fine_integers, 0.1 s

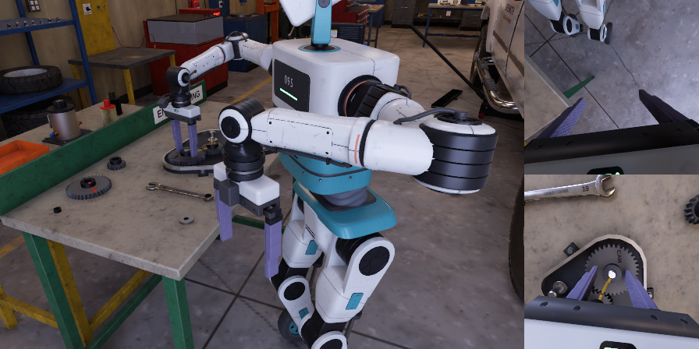R 356 -393 49, 0 0 -100, 52 -85 0, 64. L 363 298 136, 0 1 -100, -33 94 0, 128. Base. Camera 533 839 605, -31 -82 -47, -94 35 -1
35612,-39319,4899,30208,8552,-17,6438,36343,29765,13609,-5231,30923,71,12800,0,0,0

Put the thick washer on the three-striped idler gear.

35726,-38730,8144,30163,8684,6,6438,36363,29777,13636,-5230,30920,69,12800,-2,-2,1
